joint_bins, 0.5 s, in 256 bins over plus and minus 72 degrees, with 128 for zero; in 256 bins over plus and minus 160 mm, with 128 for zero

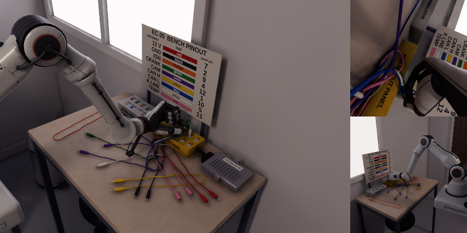R joints 9 49 106 13 -62 -62, 825 -150 75, 69 -67 -26, 70 72 0, 0, tips 21 54 155, 28 79 158, 9 64 88, -14 61 79, -32 60 72. Torso joints 582. Base. Camera 54 -709 778, 64 52 -57, 66 -75 6

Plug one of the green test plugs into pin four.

128 129 128 128 127 128 0 130 136 122 130 121 122 128 128 129 128 128 128 128 128 128 128 128 128 128
